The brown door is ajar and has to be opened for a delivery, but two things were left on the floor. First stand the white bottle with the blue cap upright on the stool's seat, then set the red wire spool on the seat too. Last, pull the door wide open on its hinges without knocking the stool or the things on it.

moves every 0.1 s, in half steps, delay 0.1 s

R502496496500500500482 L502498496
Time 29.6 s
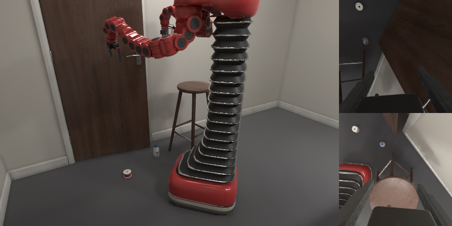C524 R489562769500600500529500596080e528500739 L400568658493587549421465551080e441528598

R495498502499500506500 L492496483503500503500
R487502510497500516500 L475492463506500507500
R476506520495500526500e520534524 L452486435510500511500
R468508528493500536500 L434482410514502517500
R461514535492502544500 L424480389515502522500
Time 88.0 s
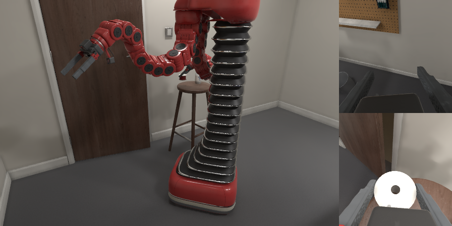C524 R528625749441569541557500582071e577598679 L409547443446558439425500567080e463542516

R592552509500524500500
R563554515501516498500
R542552514499508497500
R523542512
R512532507
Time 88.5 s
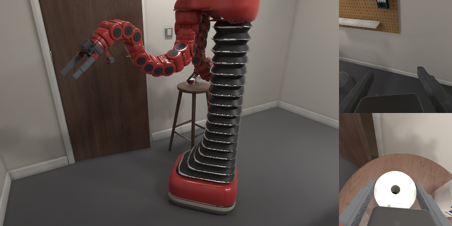C524 R545636752447569549568500573071e582601671 L409547443446558439425500567080e463542516

R506522502
R503514499
R502506501
hold
hold
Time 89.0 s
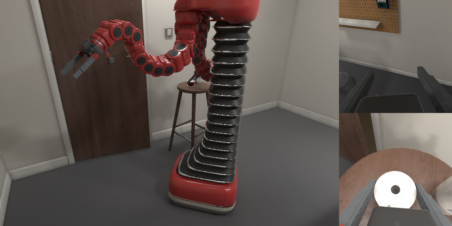C524 R545640753448570549568500573071e582602670 L409547443446558439425500567080e463542516

hold
hold
hold
R504500502
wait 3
R502500501499500502510
hold
hold
R502500501500500500500
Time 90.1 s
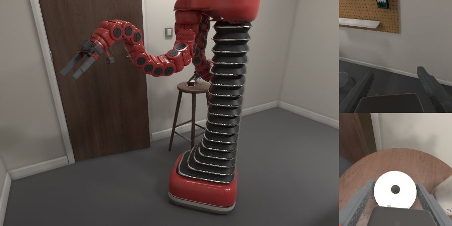C524 R546641753448569549568500573080e582602671 L409547443446558439425500567080e463542516

R503492497
R509476493
R515456487
R518438484
R509434484504496502500
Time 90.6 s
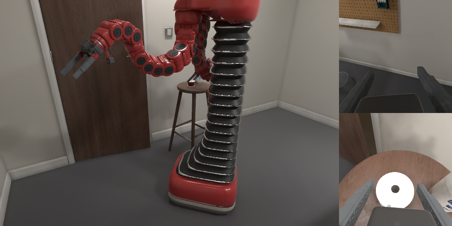C524 R547635751448570550569499573080e583601670 L409547443446558439425500567080e463542516

R488434493510492502500
R452448501516486503500
R415464511524480504500
R382482516533476504500
R358498515537474501500
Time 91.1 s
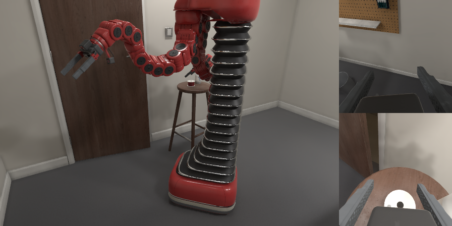C524 R538624751443563552562491578080e581599670 L409547443446558439425500567080e463542516

R346504509540476498500
R341506500539478495500
R341506490538480493500
R341500483538482488500
R343494475537482485500
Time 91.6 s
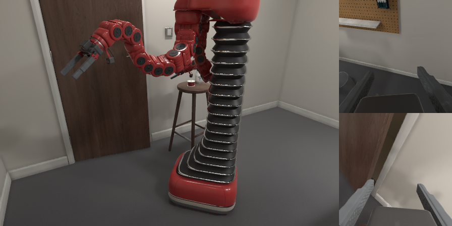C524 R503625752435550557546466582080e570603670 L409547443446558439425500567080e463542516

R345484470533484484500
R349472467531484483500
R353462462528486481500
R356448459527486479500
R362436455523486477500
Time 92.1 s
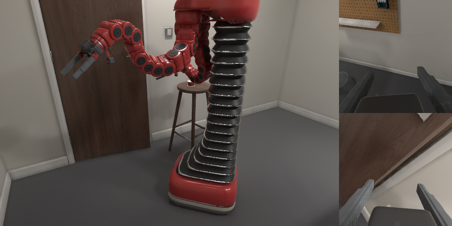C524 R468620745434544561530442575080e550607671 L409547443446558439425500567080e463542516

R369422454520486478500
R378408454520488480500e380460524
R389398454518488479500e381450527
R400388459516486479500e380436535
R412378472514482478500e383422547
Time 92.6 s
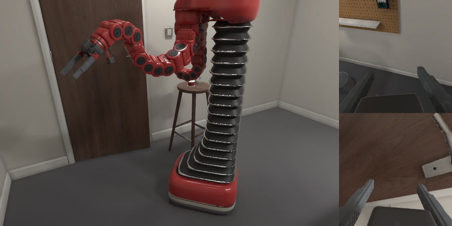C524 R440602734435545561512426566080e524601676 L409547443446558439425500567080e463541516

R424374489511480479500
R439382515509478480500
R450400539506478481500
R463428560503478484500
R471456566499482487500
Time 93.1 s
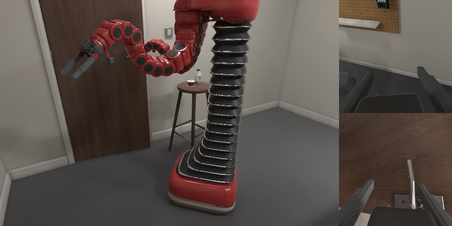C524 R424578735434550556491421561080e501582689 L409547443446558439425500567080e463542516

R482478556500486491500
R493490532
hold
hold
hold
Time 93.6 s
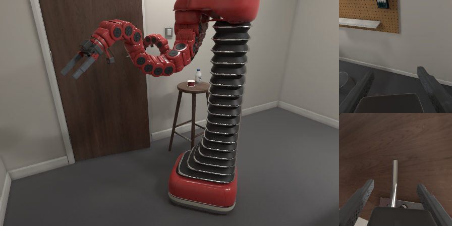C524 R420572744432554550480422559080e496573700 L409547443446558439425500567080e463542515

hold
R493510510498502499468
R485520520
R476528529
R473530532
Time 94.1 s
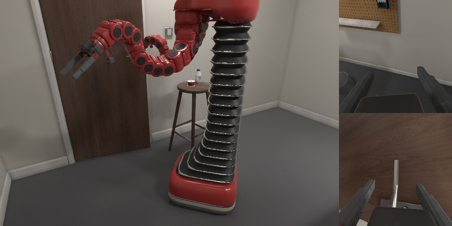C524 R418575746433555550480422560069e495573700 L409547443446558439425500567080e463542515

R473528532
R476526529
R478520525
R482516521
R490508513
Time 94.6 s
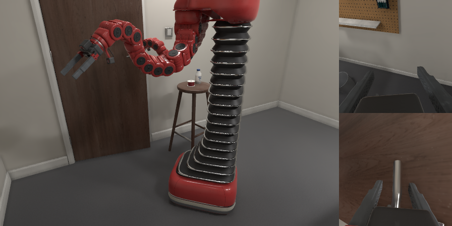C524 R412581752433556550480422560048e492575702 L409547443446558439425500567080e463542515

hold
hold
hold
hold
R504498502500500500460
R504498502500500500460
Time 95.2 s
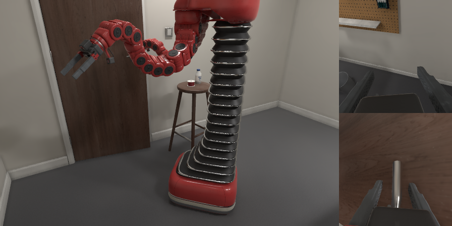C524 R411583754433555550480422560048e492575702 L409547443446558439425500567080e463542515

R504498502500500500460
R502498501500500500472
hold
hold
R503500499
R505498483499504502500
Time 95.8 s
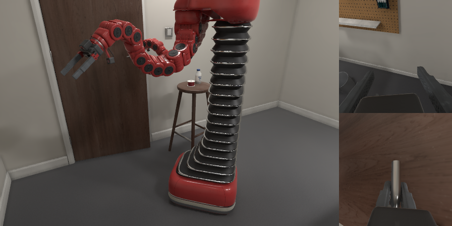C524 R411583754433555550480422559016e492575703 L409547443446558439425500567080e463542515

R509498465501506503500
R511498450501508503500
R511498446499510502500
R509500439500512500500
R508500431500514500500
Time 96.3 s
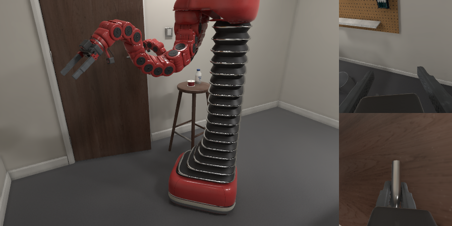C524 R413582744436555554484422560016e492577696 L409547443446558439425500566080e463542515

R507500418499514502500
R506500407498516504500
R503498397498516504500
R500498389496516505500
R497500387495514507500
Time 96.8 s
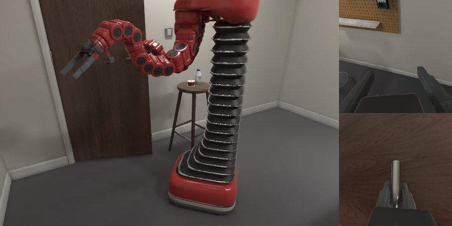C524 R416582723443554562492421561016e491580681 L409547443446558439425500567080e463542516

R493500386492512508500e476502405
R489498384492512509500e473504386
R485498384492512509500e472502368
R479498382489510510500e477500357
R476498380488510512500e484494351
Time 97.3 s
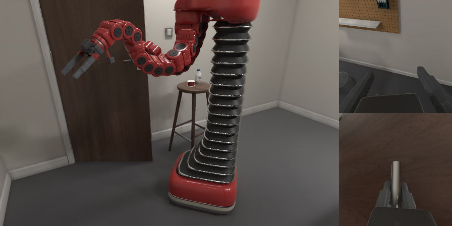C524 R416582698447554565502424565016e486581658 L410547443446558439425500567080e463542516

R470500378487508516500e492486353
R468498379487508516500e501478361
R463498379486506518500e503474383
R460498382485508520500
R456498385483508519500
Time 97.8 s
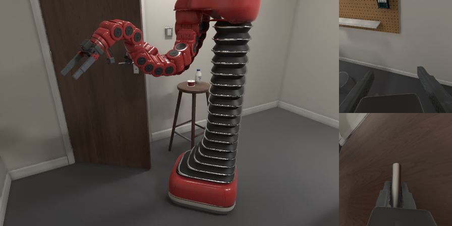C524 R410582671445554564514431571016e485578627 L410547442446558439425500566080e463542516

R454498386480510520500 L501498503
R452496390480510522500
R449496393480512522500
R449496397480512522500
R448496403480510520500
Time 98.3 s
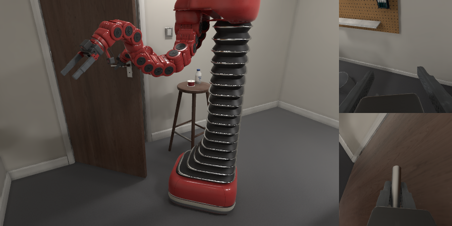C524 R400583645443554562530444577016e482571612 L410547442446558439425500567080e463542516

R452496414480508520500
R457496423481508518500 L501496503
R463494434482506516500
R466494442481504514500
R470494448484504513500
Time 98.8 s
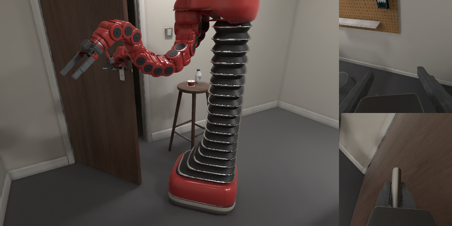C524 R390583627441553561544458579016e475562603 L409547443446558439425500567080e463541516

R474494454484504511500
R484494467
hold
hold
hold
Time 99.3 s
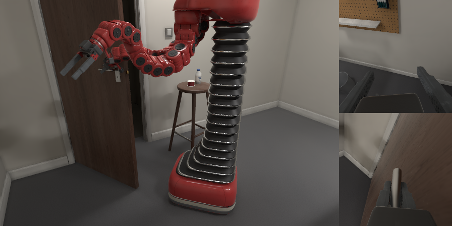C524 R385583620440553560550465580016e471555600 L409547442446558439425500567080e463541516

R506496502500500500500
hold
hold
hold
R504498502500500500500
hold
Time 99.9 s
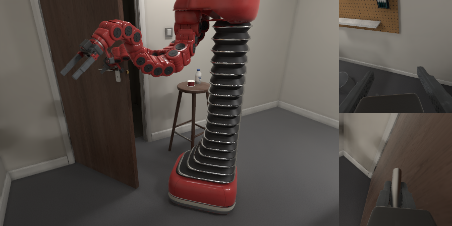C524 R385583620441553561550465579016e471555600 L409547442446558439425500567080e463541516

hold
hold
R502496501500500500529
hold
hold
hold
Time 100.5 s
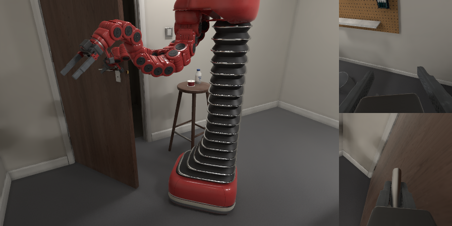C524 R385583620441553561550465579020e470554599 L409547443446558439425500567080e463541516

hold
hold
hold
R505486493497494501500
R510470482496492500500
R517450470496490500500
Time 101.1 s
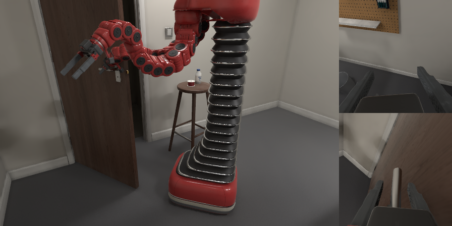C524 R385582620440553560549465580045e471554599 L409547442446558439425500567080e463541516

R520434463497488501500
R515434454500482500500
R503440449500474500500
R496456439499468502500
R494478428497462501500
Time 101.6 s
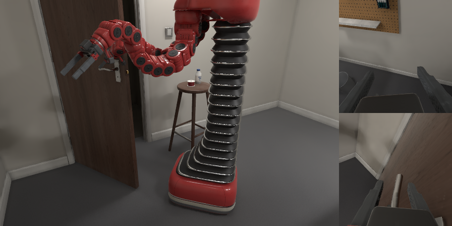C524 R388570611433555551539467586045e475551596 L409547442446558439425500567080e463541516

R516506418495464502500
R545532411492474503500
R580558417488484503500
R601572433485494504500
R615588467486500503500
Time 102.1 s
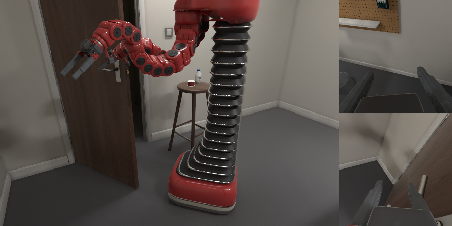C524 R394573593423556531518472594045e486557592 L409547442446558439425500567080e463541516

R620596500487506501500
R622598531489510500500
R620596554490512498500
R613592575490512498500
R602588592490514498500
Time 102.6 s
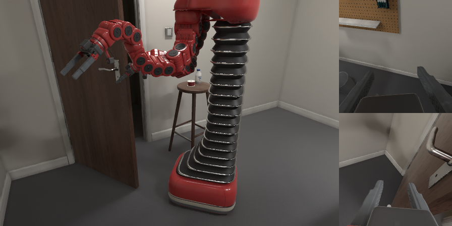C524 R420594592423558526520483596045e513576592 L409547443446558439425500567080e463541516

R586584607492514499500
R572582621492514499500e577554568
R548580630492514499500e558546571
R523578637491514500500
R485570624489512504500
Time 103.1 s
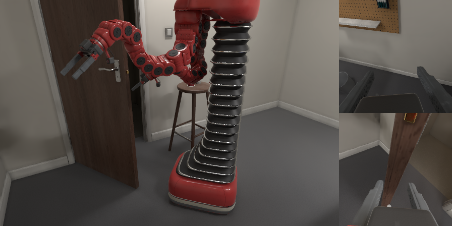C524 R437611613426561527527490596045e533590607 L409547443446558439425500567080e463541516

R450564609487510505500
R431550574487506505500
R426534535489504506500
R438518497
R451504468497496503500
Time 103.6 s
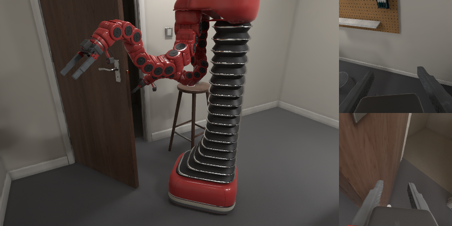C524 R428627637426562527534500594045e527596618 L409547443446558439425500567080e463541516

R460494452498492504500
R464492443500486504500
R456488431499478506500
R449484428499474506500
R442480418500470509500
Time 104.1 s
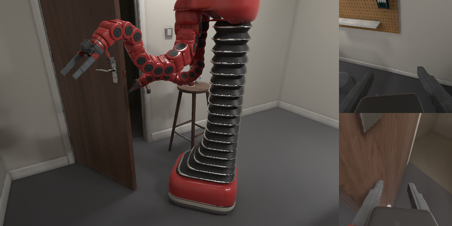C524 R418627627423560522528501596045e519596616 L409547443446558439425500567080e463542516

R432476410500466511500
R425476402500462511500
R418476399500460511500
R411472398497458512500
R409476397498458510500
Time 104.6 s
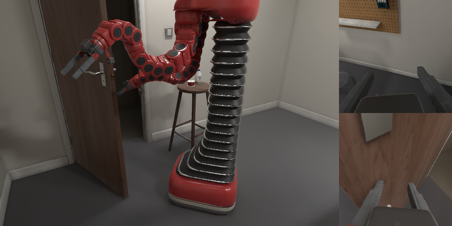C524 R401623607416554502503501600045e508594615 L409547443446558439425500567080e463542516

R406472400497456512500
R406474405496458509500
R409476413496460509500
R415478424496462509500
R428482436495466507500
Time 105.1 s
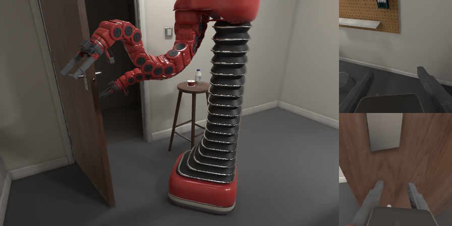C524 R380618584415547476473501596045e485586619 L409547442446558439425500566080e463542516

R443486451496472505500
R454488465497478503500
R471490481
R484492497
R497494503
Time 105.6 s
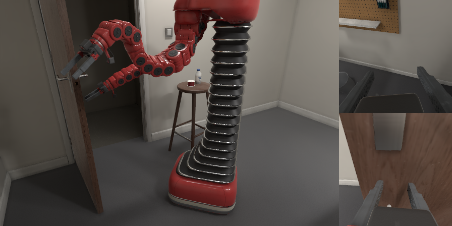C524 R367616572419542459455500590045e465572623 L409547443446558439425500567080e463542516

hold
hold
hold
hold
hold
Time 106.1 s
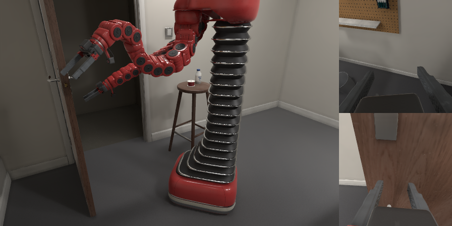C524 R366616572420543458455501589045e462569624 L409547443446558439425500567080e463541516

R504494502
hold
R504494502
hold
hold
